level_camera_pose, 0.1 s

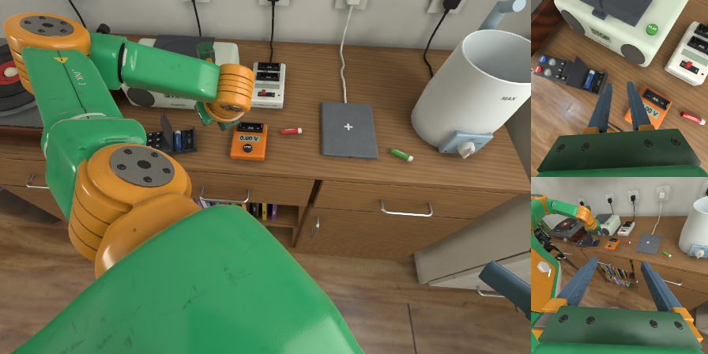R 233 251 51, -43 43 79, 89 32 32, 80. L -115 453 402, -32 81 50, 85 1 53, 26. Camera 542, 0 87 49, 100 0 0
R558563263457543579589532532080 L471613350468581550585501553026

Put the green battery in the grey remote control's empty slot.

L488614352479580556593499536033
